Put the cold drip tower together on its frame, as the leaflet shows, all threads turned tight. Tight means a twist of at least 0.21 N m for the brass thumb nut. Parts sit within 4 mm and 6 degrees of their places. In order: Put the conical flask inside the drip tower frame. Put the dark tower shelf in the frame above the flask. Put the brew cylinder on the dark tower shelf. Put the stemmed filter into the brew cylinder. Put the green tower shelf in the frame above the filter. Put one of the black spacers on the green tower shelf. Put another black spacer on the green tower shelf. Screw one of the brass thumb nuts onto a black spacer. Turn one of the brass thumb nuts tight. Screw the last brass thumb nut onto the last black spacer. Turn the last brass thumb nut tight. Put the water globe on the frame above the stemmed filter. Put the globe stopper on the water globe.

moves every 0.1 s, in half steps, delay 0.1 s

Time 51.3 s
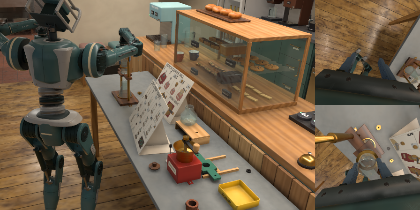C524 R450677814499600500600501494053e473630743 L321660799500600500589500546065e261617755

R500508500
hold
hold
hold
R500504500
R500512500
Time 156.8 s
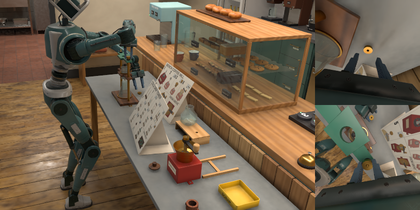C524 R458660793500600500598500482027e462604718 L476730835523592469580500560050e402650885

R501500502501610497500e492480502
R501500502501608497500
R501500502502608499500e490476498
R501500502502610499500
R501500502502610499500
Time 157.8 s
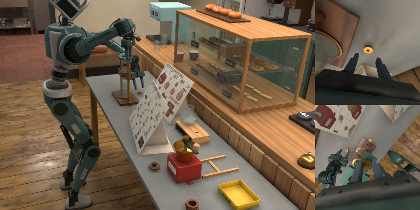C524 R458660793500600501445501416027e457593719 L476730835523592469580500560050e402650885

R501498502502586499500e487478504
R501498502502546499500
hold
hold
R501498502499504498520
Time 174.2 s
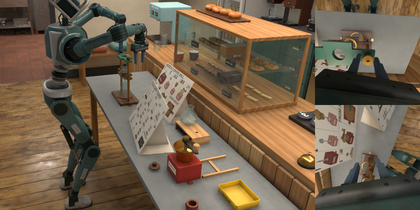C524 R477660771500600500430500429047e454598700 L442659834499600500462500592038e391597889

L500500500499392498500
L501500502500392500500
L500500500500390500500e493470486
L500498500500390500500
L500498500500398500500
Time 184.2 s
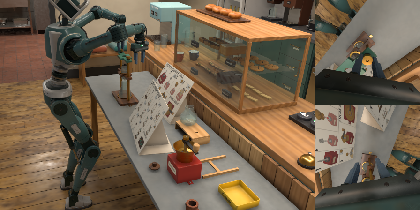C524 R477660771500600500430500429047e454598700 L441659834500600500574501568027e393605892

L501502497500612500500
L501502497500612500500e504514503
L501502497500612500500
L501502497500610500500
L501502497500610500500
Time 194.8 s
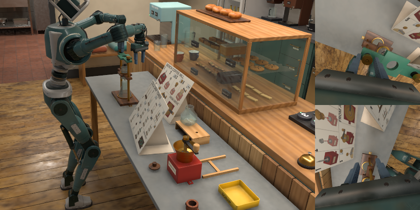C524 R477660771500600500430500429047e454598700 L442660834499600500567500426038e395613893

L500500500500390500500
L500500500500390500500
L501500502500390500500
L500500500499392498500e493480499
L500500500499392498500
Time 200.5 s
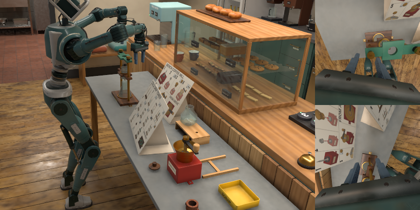C524 R477660771500600500430500429047e454598700 L445645840500600500510500401047e393606892

L512490530500468500500e488488503
L510492526500474500500
L507496514500484500500
L503498505
hold
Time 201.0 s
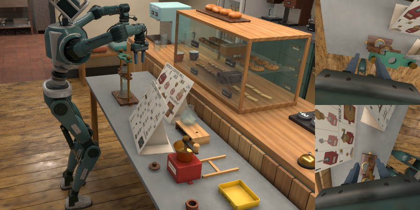C524 R477660771500600500430500429047e454598700 L447643846499600500532500405047e391605893

hold
B500499500
B499497500
B499494500
B498491500
B498487500
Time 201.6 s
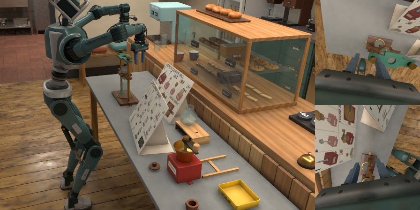C524 R477660770500600500430500429047e455598698 L448643844499600500532500405047e392605890

B497484500
B496481500
B496478500
B495475500
B495473500
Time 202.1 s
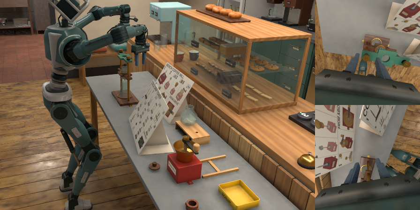C524 R479660760500600500430500429047e457598688 L449643835499600500532500405047e394605880

B494471501
B494468501
B494466500
B494465500
B493463500
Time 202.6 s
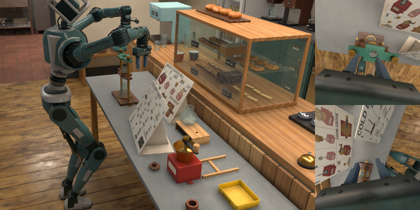C524 R483660744500600500430500428047e460598671 L453643818499600500532500405047e397605864

B492461501
B492460500
B493460500
B493460500
B492459501
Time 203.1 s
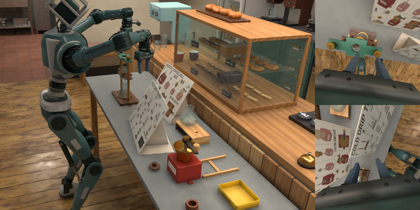C524 R487660724500600500430500428047e465598651 L457643798499600500532500405047e401605843

B492459501
B492459500
B492459500
B492460500
B493462501
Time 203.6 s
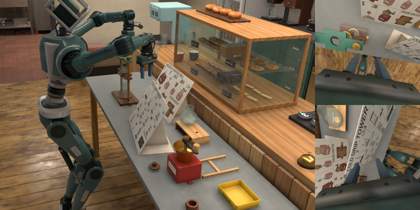C524 R491660703500600500430500428047e469598630 L461643777499600500532500405047e405605822

B493463501
B494464500
B494466500
B494469500
B494471501
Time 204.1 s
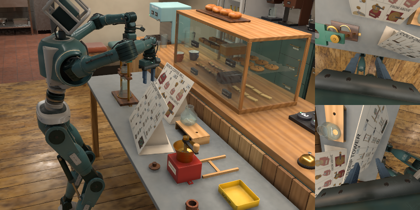C524 R495660684499600500430500428047e473598612 L465643758499600500532500405047e409605804

B495473500
B495475500
B496478500
B497481500
B497484500
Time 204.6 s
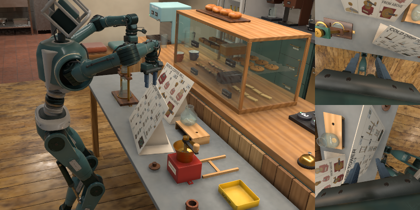C524 R497660671500600500431500428047e475598599 L467643745499600500532500405047e411605791

B497488500
B498491500
B499494500
hold
B500498496
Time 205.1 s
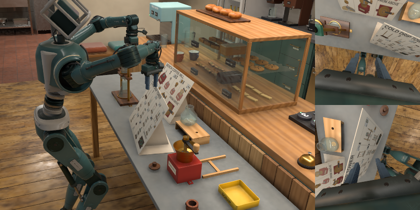C524 R498660666500600500430500428047e476598595 L468643740499600500532500405047e412605787

B501496486
B501493474
B501490462
B502488451
B502485441
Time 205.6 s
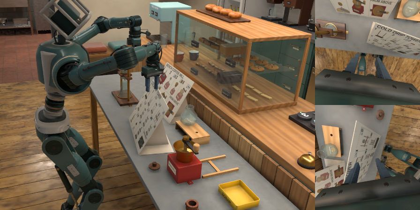C524 R499660653500600500425500434047e470598582 L475643730499600500524500403047e426605779

B502483433
B502482427
B502481423
B502480420
B503479418
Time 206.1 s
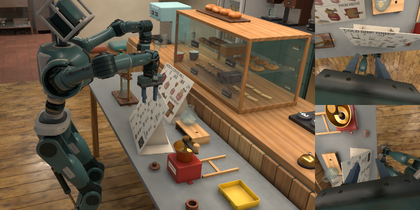C524 R495660615500600500410500455047e447598552 L491643695499600500499500400047e457605754

B503480419
B502481423
L498500501499500498500 B502482428
B502483434
L500500500 B502485443
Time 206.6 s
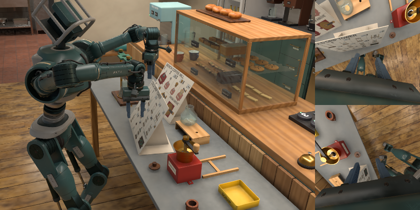C524 R479660575500600501402500482047e417598529 L497643653500600500471500404047e481605721

B501488452
B501491463
B501494475
B501497487
hold
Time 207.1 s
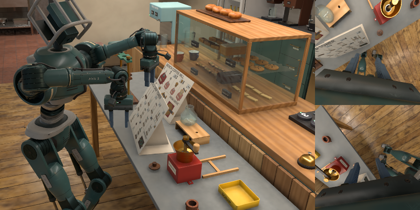C524 R467660557500600501400500496047e401598521 L496643631500600500458500409047e488605704

hold
hold
hold
R504504503500498500497 L504502503500500500529
R518528523500488500500 L524516526500496500500
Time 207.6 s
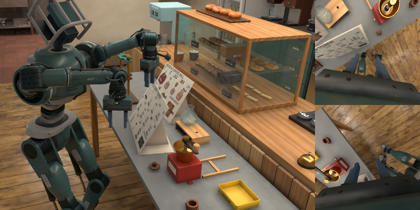C524 R467660557500600501400500496047e402598521 L496643631500600500458500409047e488605705

R536554542500478500500 L548530552500494500500
R549572559500472500500 L566542572500492500500
R555578562500468500500 L572544579500490500500
R554582565500466500500e582532545 L572546580500490500500
R554582565499466498500e577536549 L572546580502490499500
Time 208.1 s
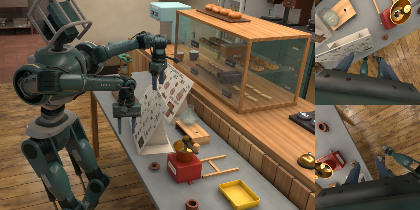C524 R477676569499600500403499474044e420605529 L510652646500600500464500407076e487613718

R556582564499466498500e575542554 L572546580502490499500
R556582564502466499500e570550557 L572546579500490500500
R556582564502466499500 L572548580500490500500
R554582565499466498500 L570552579502490499500
R553580563499466498500 L567552579502490499500
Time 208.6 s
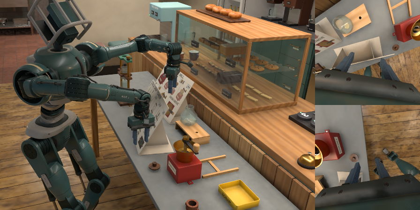C524 R492697586499600500416499447044e438618545 L529664667499600500472500404076e484620727

R553582563499466498500 L567554579502490499500e495518513
R553586559501466497500 L567556579500490500500e497516508
R548588552501468497500 L566560577499490498500
R532580533500476500500 L561566575501490497500
R517566516500486500500 L555568567502490499500
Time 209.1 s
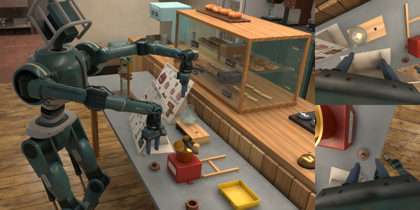C524 R504719601500600500435500424044e447637564 L547679687499600500481500402076e484625728

R506538504499494498500 L537566544
L520558519499496498500
L507536505501498497500
hold
hold
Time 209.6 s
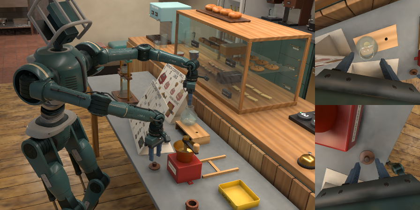C524 R506726602500600500438500422044e448641566 L554693695500600500485500401076e486630726

hold
L500506500
L501514502
L501524502
L501530502498500501500
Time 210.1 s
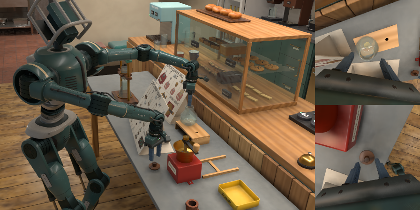C524 R506726602500600500438500422044e448641566 L554695695500600501486500401076e486632726

L499532503
L499532503
L500530500
L500528500
L500522500
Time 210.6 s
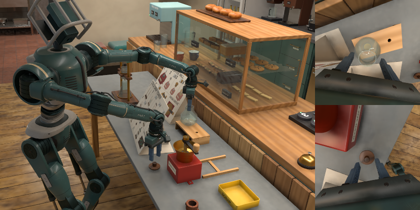C524 R506726602500600500438500422044e448641566 L554703696499600500486500401076e486635725

L500516500
L500508500
hold
hold
L500500500500500500492
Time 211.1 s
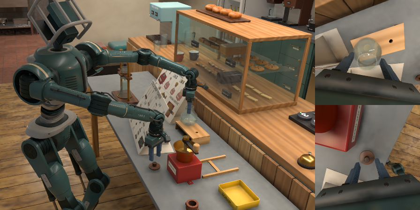C524 R506726602500600500438500422044e448641566 L554706696500600500486500401076e486636725

hold
L500500500500500500492
L500500500500500500492
L500500500500500500492
L500500500500500500492
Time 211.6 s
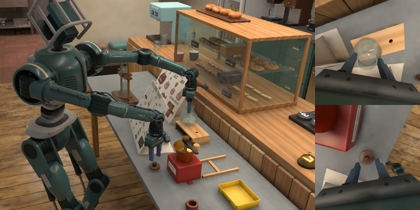C524 R506726602500600500438500422044e448641566 L554706696500600500486500401057e486636725

L500500500500500500492
L500500500500500500492
hold
L500500500500500500492
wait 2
R501508502
R500518504
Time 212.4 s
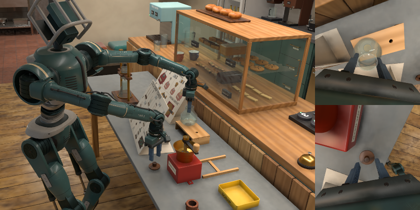C524 R506726602500600500438500422044e448641567 L554706696500600500486499401051e486636725

R498530505
R498534505
R499536503
R498534501e500518513
R500526500e499510512
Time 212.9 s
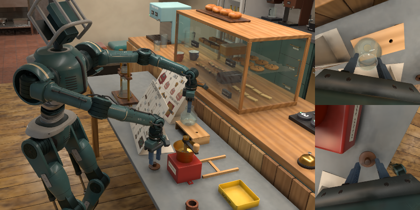C524 R506734603500600500438500422044e447647570 L554706696500600500486499401051e486636725

R501516502
R500510500
hold
hold
R500498500500498500492
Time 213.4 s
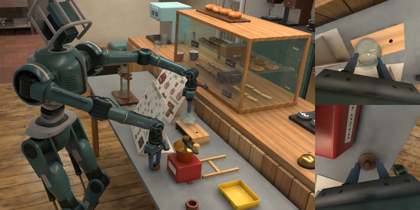C524 R506737603500600500438500422044e447648571 L554706696500600500486499401051e486636725

hold
R500500500500500500492
R500500500500500500492
R500500500500500500492
R500500500500500500492
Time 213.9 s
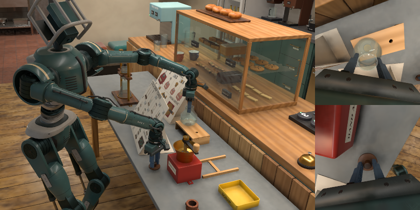C524 R506737603500600500439500421024e447648571 L554706696500600500486499401051e486636725

R500500500500500500492
hold
hold
R500500500500500500492
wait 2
R500482500 L500486500
R497460499 L500470500
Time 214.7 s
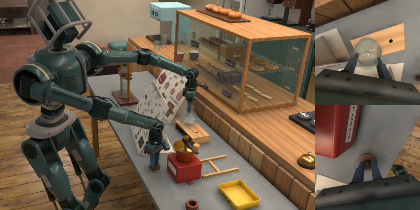C524 R506737603500600500439500421020e447647571 L554706696499600500486500401051e486636725

R492428493 L500448500
R484406490 L499432498
R482390486e490418447 L496418495
R483390484e489418454 L488414490e496476506
R484388481e485424460 L475406481e488458517
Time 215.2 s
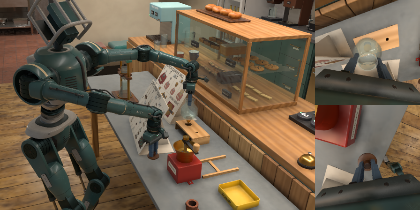C524 R503715601501600500439500421020e446630559 L553690695499600500485500401051e485629727

R487392482501502502500e481434465 L464404471
R489390481e479436470 L456400464
R490388480e480438477 L452400461
R490390480e476440478 L450404462
R491390482e476444483 L448406461
